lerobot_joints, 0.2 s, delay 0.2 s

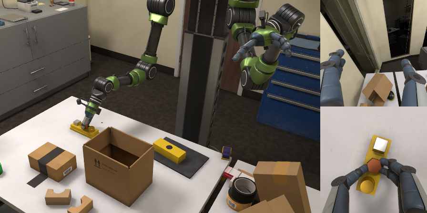R joints 10 12 90 1 -59 143, 616 -366 790, 8 -39 -92, -95 -30 4, 22, tips 0 -19 144, 12 21 147, -12 19 146. L joints 29 57 101 57 -100 60, 739 426 1397, 98 12 -16, 6 -93 -37, 126, tips 0 75 145, 12 -74 147, -12 -74 147. Torso joints 584. Camera 1649 522 1719, -78 -35 -52, -44 90 5
{"right_j1.pos": 10.2, "right_j2.pos": 11.5, "right_j3.pos": 90.3, "right_j4.pos": 1.2, "right_j5.pos": -58.5, "right_j6.pos": 143.2, "right_grip.pos": 18, "right_thumb_x.pos": 0.0, "right_thumb_y.pos": -19.3, "right_thumb_z.pos": 144.2, "right_index_x.pos": 11.5, "right_index_y.pos": 21.5, "right_index_z.pos": 146.9, "right_middle_x.pos": -11.5, "right_middle_y.pos": 18.5, "right_middle_z.pos": 145.7, "left_j1.pos": 29.3, "left_j2.pos": 57.4, "left_j3.pos": 101.3, "left_j4.pos": 56.7, "left_j5.pos": -100.1, "left_j6.pos": 59.9, "left_grip.pos": 100, "left_thumb_x.pos": 0.0, "left_thumb_y.pos": 75.2, "left_thumb_z.pos": 145.4, "left_index_x.pos": 11.5, "left_index_y.pos": -74.1, "left_index_z.pos": 146.5, "left_middle_x.pos": -11.5, "left_middle_y.pos": -74.1, "left_middle_z.pos": 146.5, "t1.pos": 584.0}

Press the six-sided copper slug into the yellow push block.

{"right_j1.pos": 11.7, "right_j2.pos": 6.3, "right_j3.pos": 101.0, "right_j4.pos": 8.6, "right_j5.pos": -55.2, "right_j6.pos": 138.0, "right_grip.pos": 24, "right_thumb_x.pos": 0.0, "right_thumb_y.pos": -23.8, "right_thumb_z.pos": 144.8, "right_index_x.pos": 11.5, "right_index_y.pos": 26.7, "right_index_z.pos": 147.2, "right_middle_x.pos": -11.5, "right_middle_y.pos": 23.7, "right_middle_z.pos": 145.8, "left_j1.pos": 29.4, "left_j2.pos": 57.4, "left_j3.pos": 101.4, "left_j4.pos": 56.7, "left_j5.pos": -100.1, "left_j6.pos": 59.9, "left_grip.pos": 100, "left_thumb_x.pos": 0.0, "left_thumb_y.pos": 75.2, "left_thumb_z.pos": 145.4, "left_index_x.pos": 11.5, "left_index_y.pos": -74.1, "left_index_z.pos": 146.5, "left_middle_x.pos": -11.5, "left_middle_y.pos": -74.1, "left_middle_z.pos": 146.5, "t1.pos": 584.0}
